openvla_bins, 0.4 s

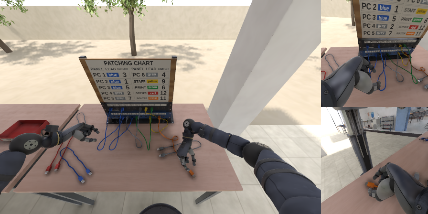R 165 321 580, 39 92 5, -83 37 -42, 18, tips 15 24 124, 15 70 125, 7 43 74, -10 40 66, -21 39 60. L -335 147 550, 64 51 58, 14 66 -73, 17, tips 15 -24 124, 15 -70 125, 7 -43 74, -10 -40 66, -21 -39 60. Base. Head 0 42. Camera 1471, 0 -74 -67

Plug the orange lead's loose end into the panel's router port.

130 151 133 128 128 128 47 128 128 128 128 128 128 128 128 128 128 128 128 128 128 128 128 128 128 128 128 128 46 128 128 128 128 128 128 128 128 128 128 128 128 128 128 128 128 128 128 128 128
